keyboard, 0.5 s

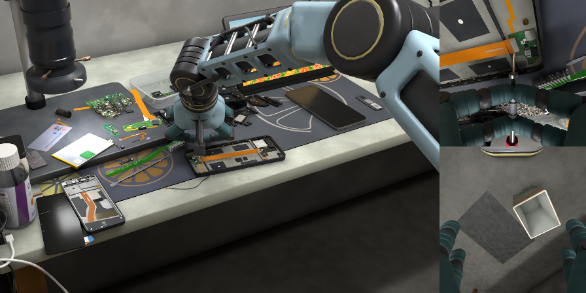R 598 494 573, 0 100 0, -96 0 29, 112, tips 19 -66 131, 19 66 131, -19 66 131, -19 -66 131. L -30 534 869, -1 84 54, -100 0 -2, 0, tips 18 7 106, 19 -6 107, -19 -6 107, -19 6 107. Camera 555, 1 54 84, 100 -1 0

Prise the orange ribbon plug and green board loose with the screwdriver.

L> d2 e2
